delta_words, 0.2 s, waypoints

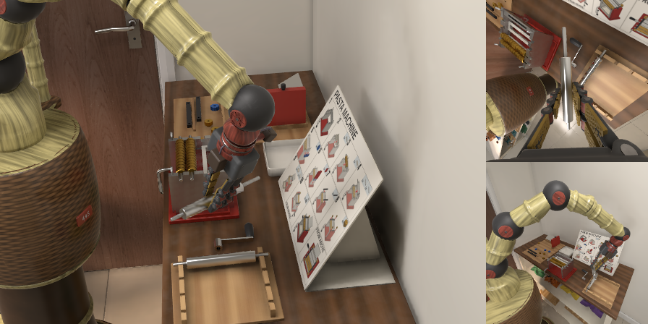R -97 828 1219, -31 89 35, 56 46 -69, 24. Base. Camera 1026, -2 52 85, 100 5 0

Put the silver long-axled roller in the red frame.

R left 5 up 1 away 53 ccw 10 tipleft 1 close 10 B500500500
